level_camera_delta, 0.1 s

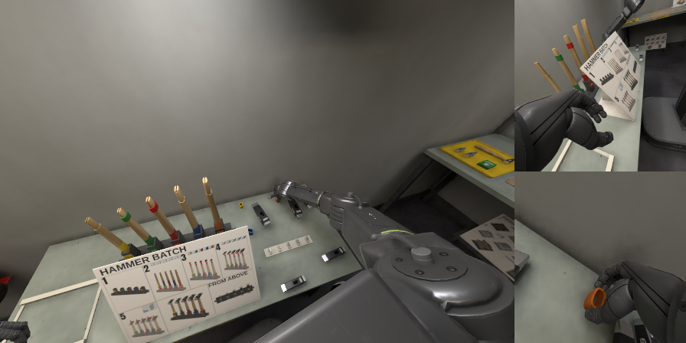R 109 744 566, 0 100 0, -12 0 99, 34, tips 13 14 105, 20 61 106, 6 60 106, -8 34 55, -18 33 50. L -522 528 -10, 31 92 -23, -50 -4 -86, 23, tips 13 -21 105, 20 -58 105, 5 -57 105, -8 -34 55, -18 -33 49. Base. Head -25 44. Camera 764, 0 70 72, 100 0 0

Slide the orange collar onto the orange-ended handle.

R500500500500500500490t500505500i500494500m500494500r500500500l501500499 L500500500500500500501t500500500i500500500m500501500r500500500l500500500 B500500500
